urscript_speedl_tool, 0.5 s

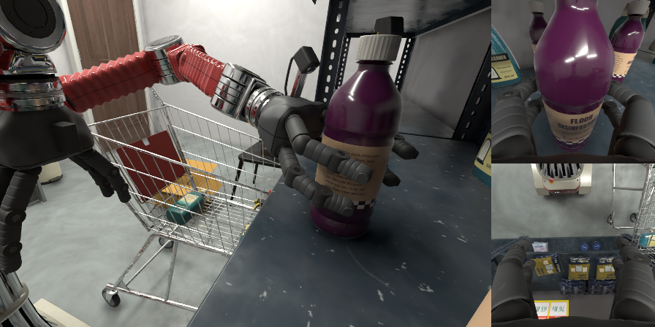R -231 203 261, -1 100 0, 38 0 92, 126, tips 18 -74 147, 18 74 147, -18 74 147, -18 -74 147. L 130 101 211, 60 21 -77, -79 0 -61, 77, tips 18 47 146, 18 -46 147, -18 -47 147, -18 46 147. Camera 1067, 1 41 91, 100 -3 0

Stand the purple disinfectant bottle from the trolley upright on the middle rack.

speedl(in_tool([0.000, 0.000, 0.000, 0.00, 0.00, 0.00]), a=5) # right
rq_move(0) # right
set_thumb([0.000, 0.000, 0.000]) # right
set_index([0.000, 0.000, 0.000]) # right
set_middle([0.000, 0.000, 0.000]) # right
set_ring([0.000, 0.000, 0.000]) # right
speedl(in_tool([-0.003, 0.001, -0.022, 0.00, 0.00, 0.00]), a=5) # left
rq_move(82) # left
set_thumb([0.000, 0.000, 0.000]) # left
set_index([0.000, 0.000, 0.000]) # left
set_middle([0.000, 0.000, 0.000]) # left
set_ring([0.000, 0.000, 0.000]) # left
